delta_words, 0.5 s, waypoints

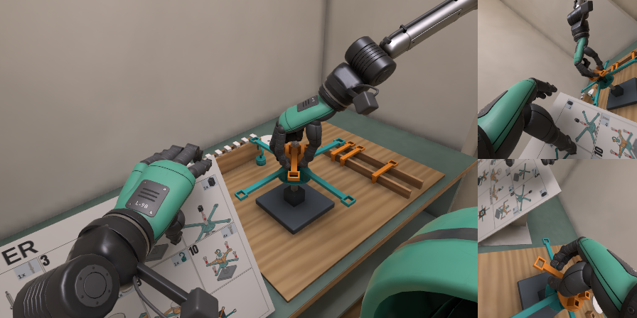R 78 364 497, -6 100 1, -99 -6 14, 17, tips 15 31 125, 24 62 126, 7 63 125, -10 41 60, -22 40 55. L -99 298 334, 1 74 67, -38 62 -68, 96, tips 15 12 123, 21 -106 124, 4 -106 125, -13 -107 122, -28 -104 102. Base. Camera 565, -5 57 82, 100 9 0

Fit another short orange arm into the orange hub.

R right 44 up 25 away 26 cw 8 open 1t500500500i500501500m500500500r500499506l501499505 L right 0 B500500500
